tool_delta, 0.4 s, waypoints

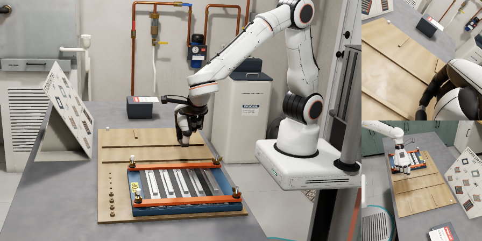R 34 572 1344, -2 100 1, -17 -1 98, 0, tips 25 52 154, 26 80 156, 9 64 89, -15 61 79, -31 59 72. Base. Camera 645, 2 34 94, 100 -5 0

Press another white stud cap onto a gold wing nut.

R425434485501498500501t501508496i502492496m500499500r500500500l501500500 B500500500
